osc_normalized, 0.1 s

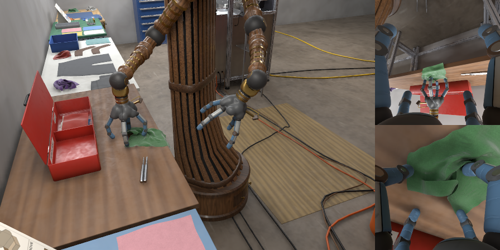R -172 -623 868, 0 0 -100, 56 -83 0, 133, tips 0 -74 179, 76 0 179, 1 79 179, -74 0 179. L 244 -494 943, -53 -20 -82, 79 -46 -40, 195, tips 0 109 179, 110 0 179, 0 -110 179, -110 0 179. Base. Camera 654 -1505 1599, -42 75 -51, 88 47 -3

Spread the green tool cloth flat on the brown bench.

[0.001, -0.005, 0.000, 0.000, 0.000, 0.000, -0.47, 0.000, -0.009, 0.000, 0.009, -0.002, -0.002, 0.001, 0.007, 0.000, -0.011, 0.000, 0.000, 0.000, 0.000, 0.000, 0.000, 0.000, 0.000, -1.00, 0.000, 0.000, 0.000, 0.000, 0.000, 0.000, 0.000, 0.000, 0.000, 0.000, 0.000, 0.000, 0.000, 0.000, 0.000]
